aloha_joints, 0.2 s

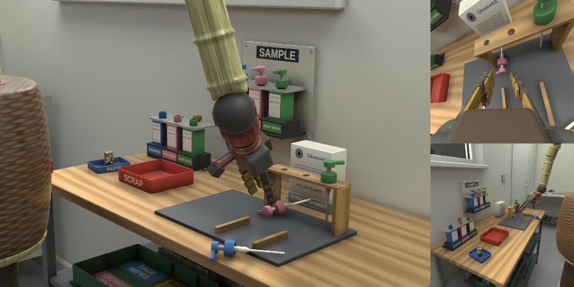R joints 35 49 28 87 -94 -40 61, 626 -201 92, 51 43 -75, 18 -90 -39, 41. Torso joints 419. Base. Camera -69 -1326 517, 44 87 -23, 89 -45 1
[0.614, 0.851, 0.489, 1.518, -1.640, -0.698, 1.064, 0.31, 0.419, 0.000, 0.000, 0.000]

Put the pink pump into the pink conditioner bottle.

[0.578, 0.900, 0.493, 1.472, -1.597, -0.680, 1.051, 0.31, 0.419, 0.000, 0.000, 0.000]
